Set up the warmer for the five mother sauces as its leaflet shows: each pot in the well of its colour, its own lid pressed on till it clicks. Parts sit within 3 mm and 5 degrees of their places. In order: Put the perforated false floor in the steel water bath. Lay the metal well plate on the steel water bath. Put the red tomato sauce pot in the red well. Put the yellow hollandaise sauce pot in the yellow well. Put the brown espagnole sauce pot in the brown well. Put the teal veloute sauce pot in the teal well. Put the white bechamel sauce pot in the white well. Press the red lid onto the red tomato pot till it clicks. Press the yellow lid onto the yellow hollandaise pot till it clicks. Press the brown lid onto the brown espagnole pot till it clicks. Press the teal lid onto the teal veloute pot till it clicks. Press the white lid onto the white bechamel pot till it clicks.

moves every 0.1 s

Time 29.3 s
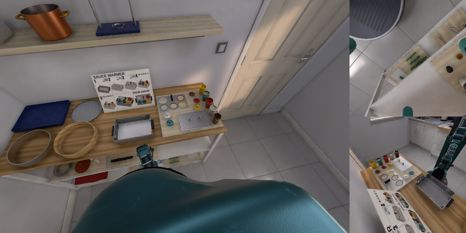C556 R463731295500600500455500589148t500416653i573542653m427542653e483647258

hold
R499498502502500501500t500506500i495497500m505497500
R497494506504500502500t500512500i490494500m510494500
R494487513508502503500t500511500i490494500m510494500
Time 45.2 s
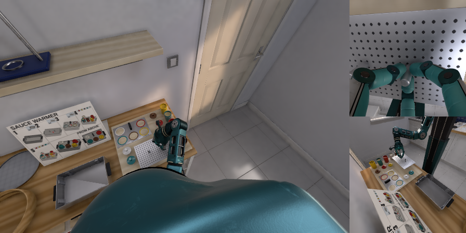C556 R477691326483598492598515486006t500489652i510506652m490506652e495646264

R484496492
R471495487
R460494483501500501500
R453493479502500501500
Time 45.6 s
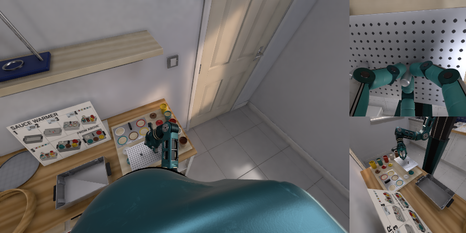C556 R463689320483598493598516486006t500489651i510506652m490506652e492647259

R451493478
R451493478501500501500
R451493479501500501500
R451494478502500501500
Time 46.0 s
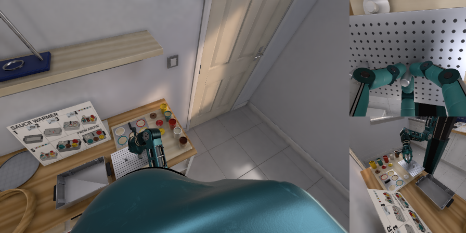C556 R443686312483598495598516487006t500489651i510506652m490506652e489648252

R450494478
R450494478501500502500
R450494479502500502500
R451495479
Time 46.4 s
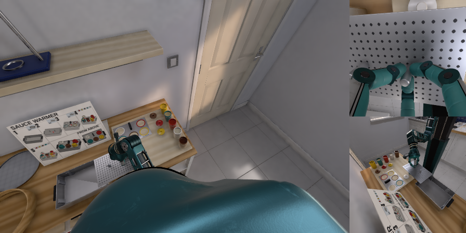C556 R422684303483598498598517488006t500489651i510506652m490506652e486648250

R451496479
R450497479501501501500
R450497479502501501500
R450498478502500502500
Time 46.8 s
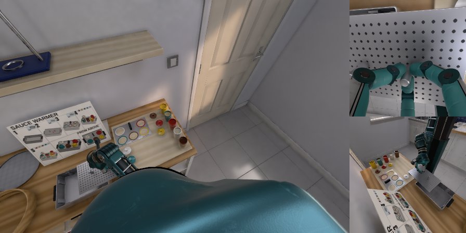C556 R401684294483598500598517487006t500489651i510506652m490506652e479647251

R451499478
R452500479501500501500
R455501482502500501500
R466503486
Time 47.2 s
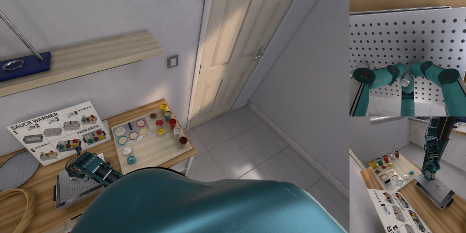C556 R382684285482598502598518488006t500489651i510506652m490506652e468644253

R479504492
R491502497
hold
hold
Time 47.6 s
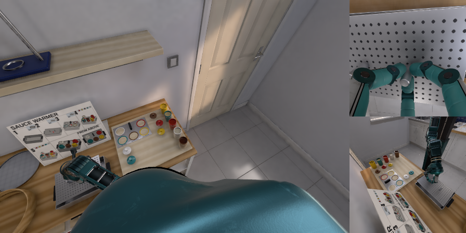C556 R378685284482598502598518488006t500489651i510506652m490506652e465643253

hold
hold
R500505500
R500512500
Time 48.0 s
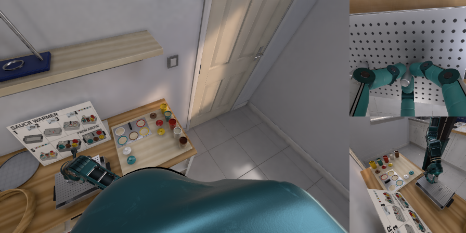C556 R378687284482598502598519488006t500489651i510506652m490506652e465643253

R501516500500501500500
R501515500
R501511500
R500508499
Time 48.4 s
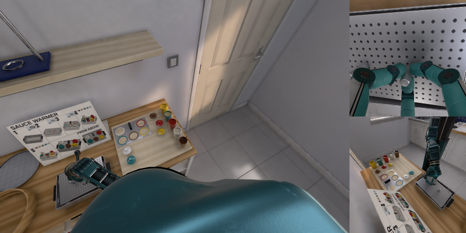C556 R378693284482598502597518487006t500489651i510506652m490506652e465644253

R499506497
R499506495
R499506496497500501500
R500506499494500501500
